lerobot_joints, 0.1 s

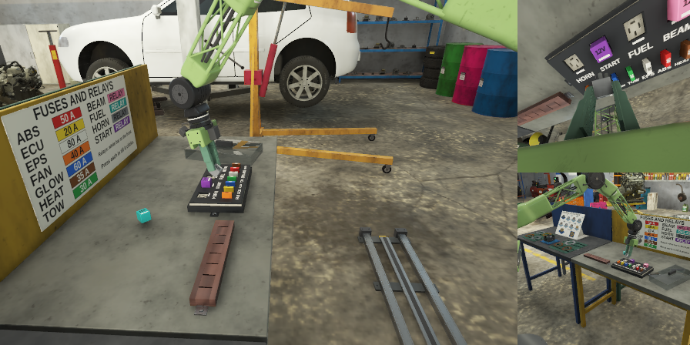R joints -7 63 80 -3 52 -7, 949 96 99, -23 -7 -97, 27 -96 0, 28. Torso joints 816. Base. Camera 326 781 510, 51 -75 -42, -83 -55 -2
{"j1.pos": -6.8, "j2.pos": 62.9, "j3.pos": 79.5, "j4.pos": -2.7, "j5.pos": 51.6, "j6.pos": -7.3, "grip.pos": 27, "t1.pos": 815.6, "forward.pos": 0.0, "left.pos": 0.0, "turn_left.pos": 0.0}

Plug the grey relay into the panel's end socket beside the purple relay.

{"j1.pos": -6.0, "j2.pos": 65.6, "j3.pos": 73.1, "j4.pos": 3.3, "j5.pos": 63.4, "j6.pos": 5.0, "grip.pos": 0, "t1.pos": 815.6, "forward.pos": -0.2, "left.pos": 0.2, "turn_left.pos": 0.0}
